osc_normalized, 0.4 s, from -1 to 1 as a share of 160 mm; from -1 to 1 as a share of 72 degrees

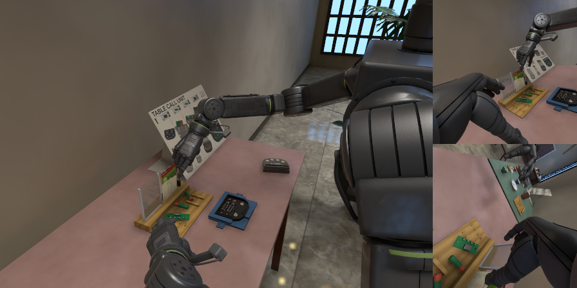R 542 -44 171, 34 6 -94, -16 99 0, 43, tips 13 0 105, 13 75 106, 5 37 63, -8 34 56, -18 33 50. L 379 196 181, 9 -61 -78, -87 34 -36, 81, tips 13 10 103, 18 -89 104, 3 -89 105, -11 -90 102, -24 -88 86. Base. Camera 121 520 630, 43 -77 -47, -88 -48 0

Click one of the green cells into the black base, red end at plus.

[0.124, -0.023, -0.459, 0.000, 0.004, -0.004, 0.56, 0.000, 0.082, 0.002, 0.000, -0.105, -0.003, 0.000, 0.000, 0.000, 0.000, 0.000, 0.000, 0.000, 0.000, 0.000, 0.000, 0.000, 0.000, 0.000, 0.000, 0.000, -1.00, 0.000, 0.000, 0.000, 0.000, 0.000, 0.000, 0.000, 0.000, 0.000, 0.000, 0.000, 0.000, 0.000, 0.000, 0.000, 0.000, 0.000, 0.000]
